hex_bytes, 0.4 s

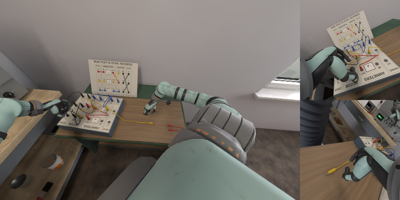R 31 581 378, 8 99 -12, -92 3 -40, 12, tips 14 22 91, 14 57 92, 5 36 62. L -403 459 298, 38 93 1, 4 0 -100, 11, tips 14 -22 90, 14 -57 92, 6 -36 62. Base. Head -46 46. Camera 698, 4 75 66, 100 -5 0

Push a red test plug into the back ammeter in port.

98C5C48F07CF480402DA0800800800800800800800800800800800800800800800DC0800800800800800800800800800800800800800800
